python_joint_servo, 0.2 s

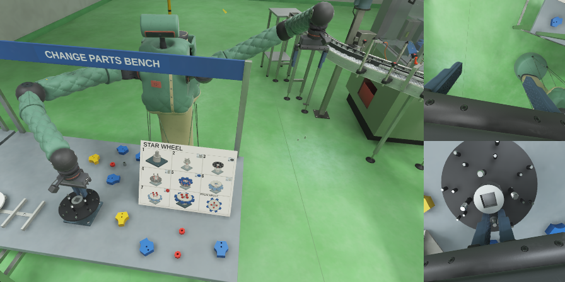R joints 97 39 -100 86 -84 85 52, 890 -213 92, 0 0 -100, -10 -100 0, 14. L joints 35 119 -11 98 119 -111 2, 418 739 514, 0 0 -100, 0 -100 0, 110. Torso joints 584. Base. Camera 1503 354 970, -75 -2 -66, -5 100 3
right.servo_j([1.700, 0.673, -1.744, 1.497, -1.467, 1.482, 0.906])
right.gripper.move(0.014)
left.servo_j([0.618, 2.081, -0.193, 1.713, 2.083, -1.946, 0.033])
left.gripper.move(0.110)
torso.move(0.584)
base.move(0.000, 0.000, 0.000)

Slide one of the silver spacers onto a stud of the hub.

right.servo_j([1.693, 0.672, -1.746, 1.497, -1.472, 1.476, 0.907])
right.gripper.move(0.000)
